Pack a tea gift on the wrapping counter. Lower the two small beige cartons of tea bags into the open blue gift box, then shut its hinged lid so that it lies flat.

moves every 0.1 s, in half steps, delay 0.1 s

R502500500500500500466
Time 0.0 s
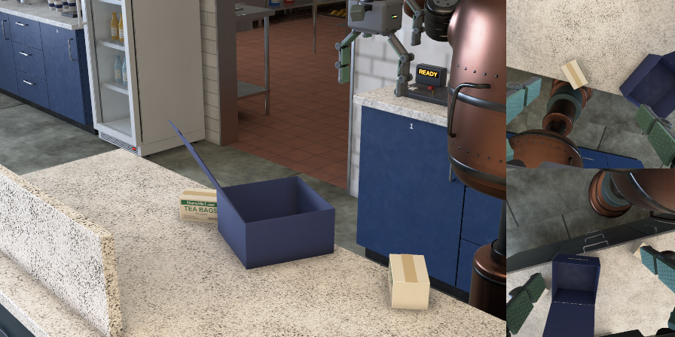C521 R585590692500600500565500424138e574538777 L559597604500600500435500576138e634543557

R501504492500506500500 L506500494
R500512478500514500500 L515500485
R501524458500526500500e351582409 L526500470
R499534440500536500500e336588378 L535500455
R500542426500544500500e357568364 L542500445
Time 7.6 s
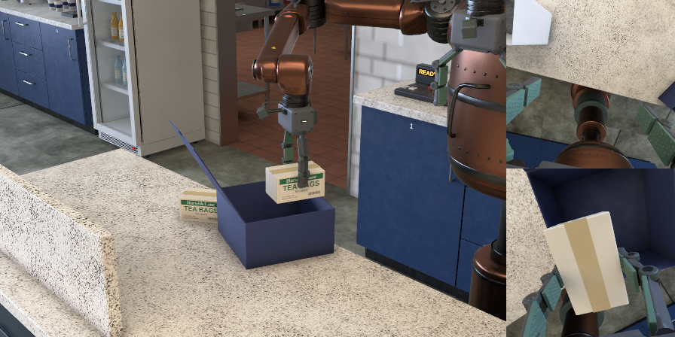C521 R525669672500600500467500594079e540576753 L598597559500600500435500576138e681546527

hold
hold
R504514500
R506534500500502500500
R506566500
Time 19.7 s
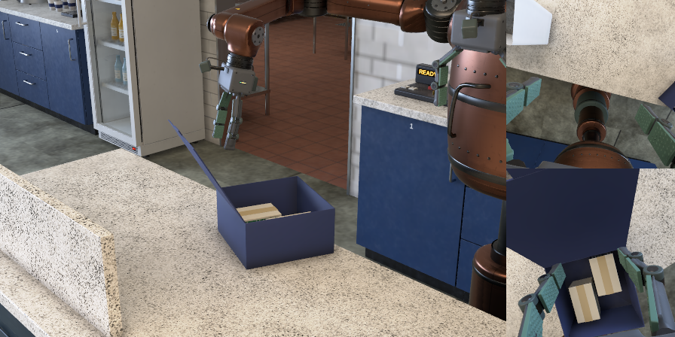C521 R479643676478597493467500594086e542570755 L598597559500600500435500576138e681546527

R409406441504500494500
R403420437504500494500
R399442433
R401466435502500498500
R416488448502500500500
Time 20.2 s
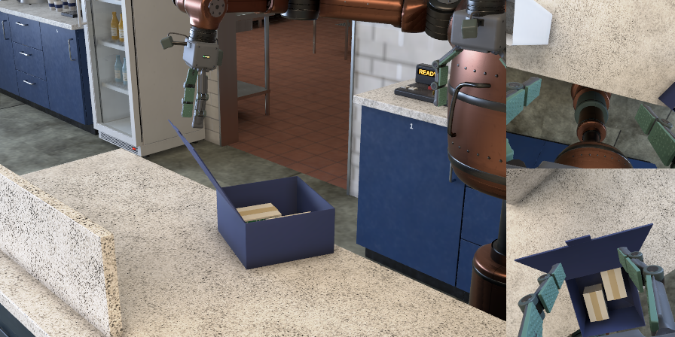C521 R460627664484598494467501594086e532570733 L598597559500600500435500576138e681546527

R437502463
R462506479
R481506491
hold
hold
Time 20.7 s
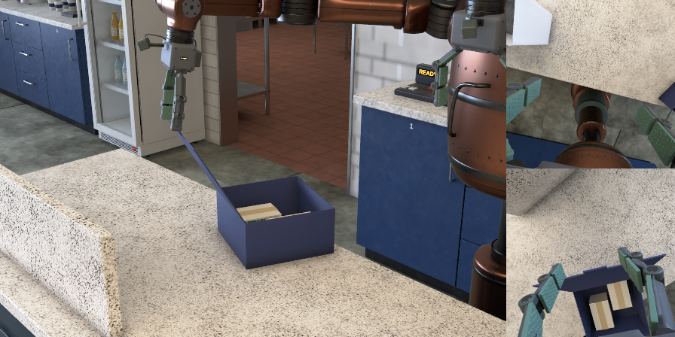C521 R450627658484599494467500594086e529571715 L598597559500600500435500576138e681546527

hold
hold
R496516500
R494532498
R492560499
R494576498
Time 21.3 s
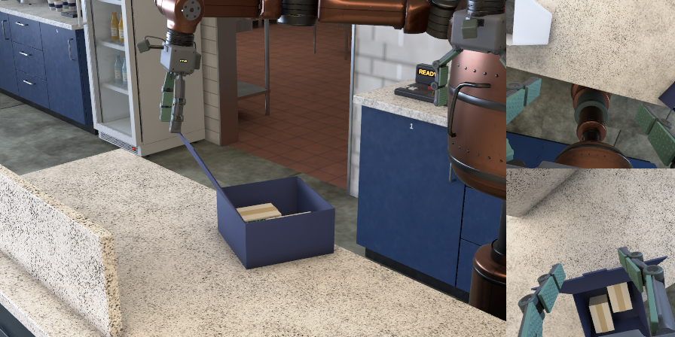C521 R450629658483598494467500594086e529572714 L598597559500600500435500576138e681546527

R506572502
R523552508
R545512517
R572480527
R597458535
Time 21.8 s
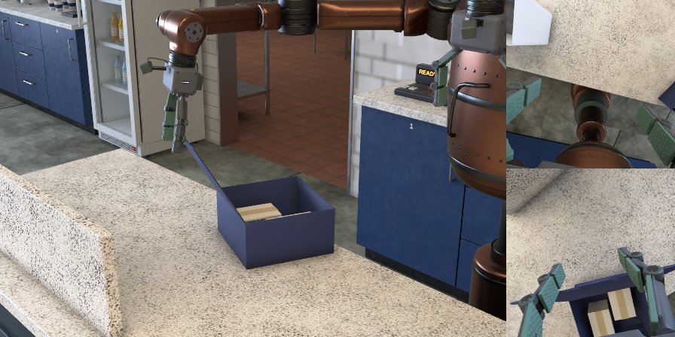C521 R451640659483598495467500594086e529577718 L598597559500600500435500576138e681546527

R615452541
R630456546
R638464548
R644480551
R646496551
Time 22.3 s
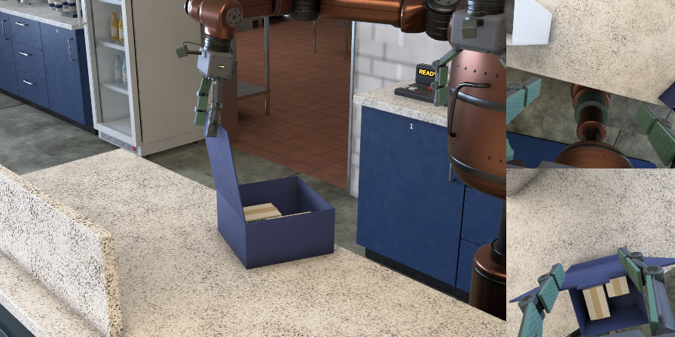C521 R473633666482598494467499594086e535570741 L598597559500600500435500576138e681546527

R644518551
R642538549
R636558546
R628574545
R617590541
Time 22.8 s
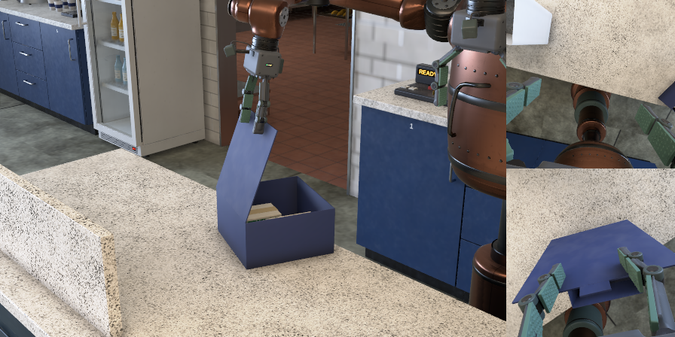C521 R501636676482598494467499594086e546563759 L598597559500600500435500576138e681546527

R607602538
R595614533
R580622528
R564628521
R549626516
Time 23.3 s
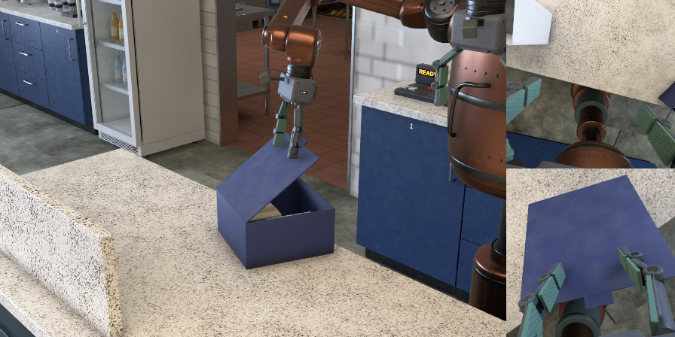C521 R521657683483598495467499594086e551562766 L598597559500600500435500576138e681546527

R535614511e483546487
R523598508
R514578505
R510562503
R506544502
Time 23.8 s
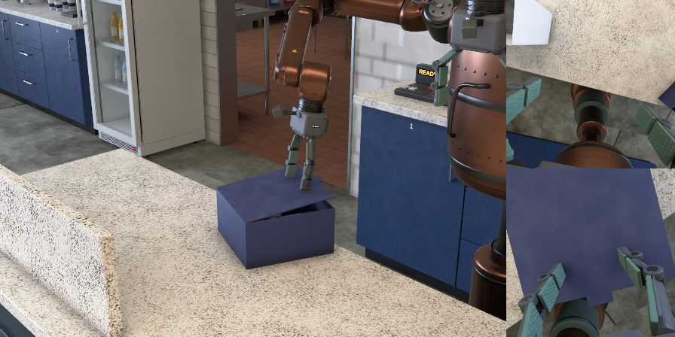C521 R528679686484598494467500594086e548571764 L598597559500600500435500576138e681546527

R504530502
R502516500
R500506500
R500490500
R500468500
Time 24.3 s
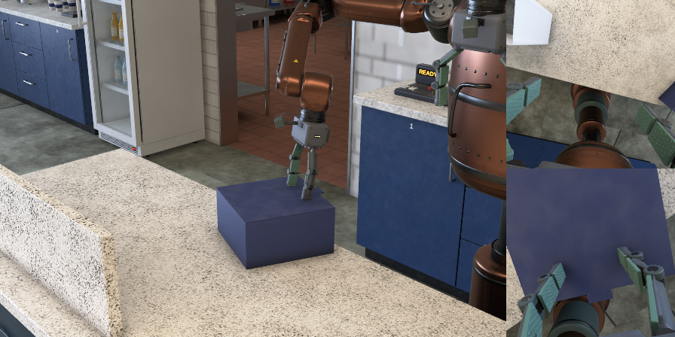C521 R529684686483598494467500594087e547574764 L598597559500600500435500576138e681546527

R500430500
R500394500
R502372500
R504368500
R502388500
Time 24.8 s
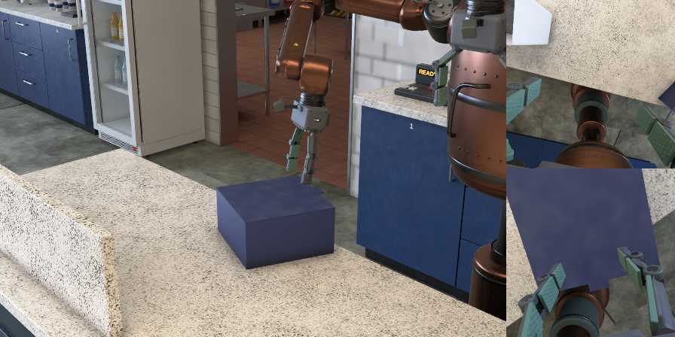C521 R529670686483598494467500594086e550566766 L598597559500600500435500576138e681546527

R500414500
R500448500
R500472500
hold
hold
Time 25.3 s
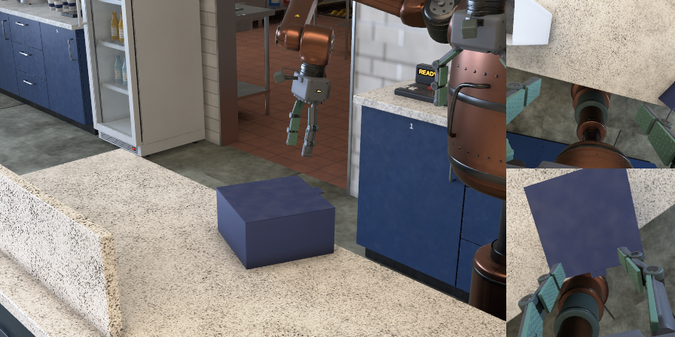C521 R529654686483598494467500594086e555557769 L598597559500600500435500576138e681546527

hold
hold
hold
hold
hold
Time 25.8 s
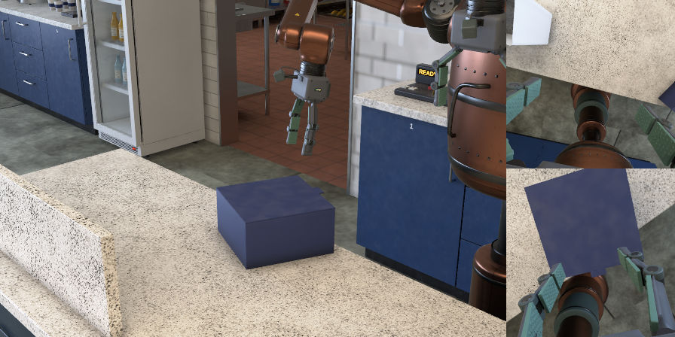C521 R529654686484598494467500594086e555557769 L598597559500600500435500576138e681546527

hold
hold
hold
